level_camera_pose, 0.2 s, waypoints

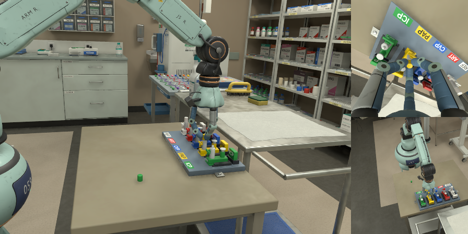R 101 293 828, -1 100 0, -34 0 94, 8, tips 0 -12 147, 11 6 147, -10 6 146. Base. Camera 374, 1 28 96, 100 -4 0
R525573457499600500466500594008t500500500i500500500m500500500 B500500500

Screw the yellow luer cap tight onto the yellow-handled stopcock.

R525573457499600500513500599000t500513493i483490489m514492491
